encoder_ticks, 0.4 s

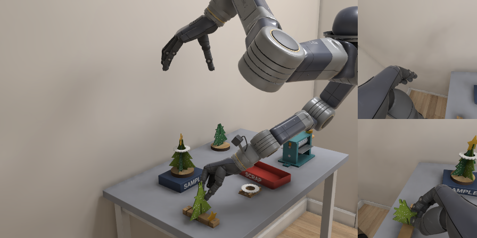R joints -26 36 -58 61 -16 -50 119, 445 265 70, 11 64 -76, 99 -17 0, 0, tips 15 39 124, 24 52 126, 6 53 125, -10 41 58, -22 41 53. L joints 71 101 -55 111 75 -98 70, 461 309 472, 14 -8 -99, -86 -51 -8, 96, tips 15 12 123, 21 -106 124, 4 -106 125, -13 -107 122, -28 -104 102. Torso joints 721. Base. Camera -92 1168 652, 54 -78 -31, -83 -56 -4
1751,2454,1385,2739,1869,1483,3397,0,15,39,124,24,52,126,6,53,125,-10,41,58,-22,41,53,2856,3192,1421,3310,2899,935,2840,96,15,12,123,21,-106,124,4,-106,125,-13,-107,122,-28,-104,102,721,0,0,2048

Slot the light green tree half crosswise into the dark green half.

1778,2458,1380,2813,1893,1414,3366,0,16,50,120,22,46,123,6,49,123,-10,42,56,-22,42,51,2855,3192,1421,3311,2899,935,2840,96,15,12,123,21,-106,124,4,-106,125,-13,-107,122,-28,-104,102,721,0,0,2048
